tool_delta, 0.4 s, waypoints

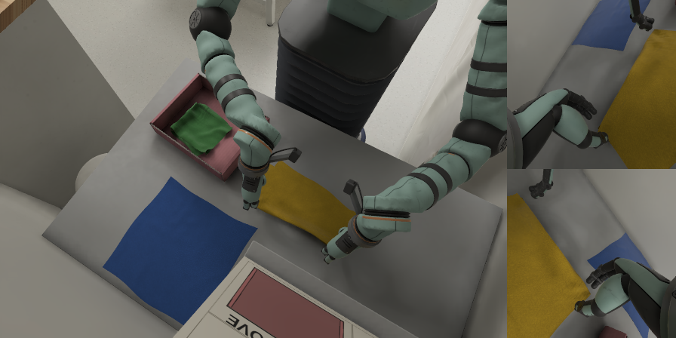R -11 746 232, 12 96 26, -35 29 -89, 34, tips 13 16 105, 18 63 105, 3 63 105. L 170 745 109, 19 96 19, 70 -27 66, 35, tips 13 -16 105, 18 -63 105, 4 -63 106. Base. Camera 1598, -3 93 36, 100 3 0

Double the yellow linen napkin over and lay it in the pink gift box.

R526499493489489453501t500500500i500500500m500499500 L532535505511488551499t500500500i500500500m500500500 B500500500
